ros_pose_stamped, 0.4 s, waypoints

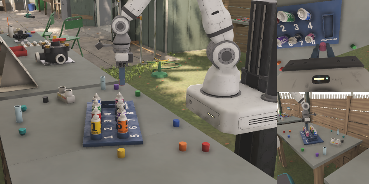R 434 -142 974, 0 -1 -100, -27 -96 1, 23. Base. Camera 857 1158 1383, -34 -89 -32, -93 36 -1
pose: {position: {x: 0.4342, y: -0.1415, z: 0.9735}, orientation: {x: 0.991, y: -0.134, z: 0.000, w: 0.003}}
gripper: {position: 0.0230}
base: {forward: 0.0000, left: 0.0000, turn_left: 0.000}

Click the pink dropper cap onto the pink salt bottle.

pose: {position: {x: 0.4616, y: -0.0892, z: 0.9724}, orientation: {x: 0.991, y: -0.134, z: 0.001, w: -0.001}}
gripper: {position: 0.0118}
base: {forward: 0.0001, left: 0.0000, turn_left: 0.000}
